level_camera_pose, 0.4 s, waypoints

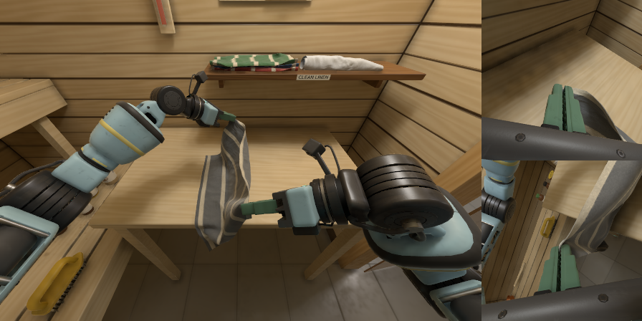R 17 269 165, -82 53 21, 54 62 57, 2. L -33 258 508, 73 47 50, 57 0 -82, 2. Base. Head 0 42. Camera 1260, 0 67 74, 100 0 0
R504567291418553521554562557002 L492564377573547550557500418002 B500500500 E500500

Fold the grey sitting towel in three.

R514577291414546524549558565000 L501573377571546553559500419005 E499500
